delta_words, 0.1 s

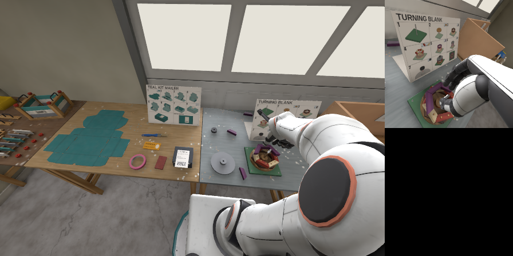R 428 600 413, -6 99 13, 93 0 38, 32, tips 22 39 176, 34 93 177, 9 93 178, -14 57 94, -30 55 84. Base. Camera 799, 0 76 65, 100 0 0

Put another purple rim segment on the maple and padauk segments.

R left 10 up 1 near 8 tipnear 2 cw 15 open 1t500500500i500500500m500500500r500500500l500500500 B500500500
